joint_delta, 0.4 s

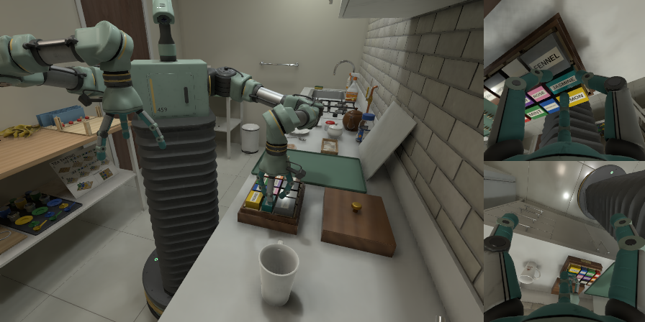R joints 108 33 -86 113 -111 119 86, 423 -122 283, 0 0 -100, -70 71 0, 142, tips 0 -82 146, 71 41 146, -71 41 146. L joints 72 47 -70 102 -144 123 -24, 496 263 101, -1 0 -100, 83 -56 -1, 42, tips 0 28 146, 25 -15 147, -26 -15 146. Torso joints 462. Base. Camera 1082 -7 533, -86 25 -44, 27 96 1

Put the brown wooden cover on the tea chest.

R500500500500500500500499t500500500i500500500m500500500 L531564485371542457346499t500499500i500500500m500500500 B500500500
